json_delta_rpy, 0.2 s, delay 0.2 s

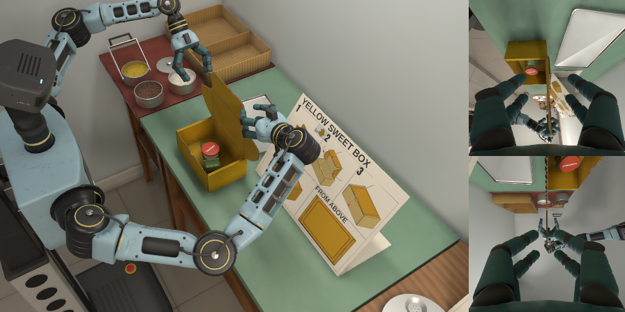R 560 -128 279, 1 94 -35, -100 1 0, 23, tips 19 -20 131, 19 19 131, -19 20 131, -19 -20 131. L 554 184 219, 4 -62 -79, 100 -1 6, 61, tips 19 39 131, 19 -39 131, -19 -39 131, -19 39 131. Base. Camera 96 -804 1065, 34 56 -76, 85 -52 0

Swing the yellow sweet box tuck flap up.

{"right": {"position": {"x": 0.1, "y": 25.3, "z": -8.8}, "grip": 0.13, "thumb": {"thumb_x": 0.0, "thumb_y": 2.1, "thumb_z": 0.0}, "index": {"index_x": 0.0, "index_y": -2.2, "index_z": -0.1}, "middle": {"middle_x": 0.0, "middle_y": -2.2, "middle_z": 0.0}, "ring": {"ring_x": 0.0, "ring_y": 2.2, "ring_z": 0.0}}, "left": {"grip": 0.34, "thumb": {"thumb_x": 0.0, "thumb_y": -9.5, "thumb_z": 0.0}, "index": {"index_x": 0.0, "index_y": 9.4, "index_z": 0.0}, "middle": {"middle_x": 0.0, "middle_y": 9.1, "middle_z": 0.0}, "ring": {"ring_x": 0.0, "ring_y": -9.4, "ring_z": 0.0}}}
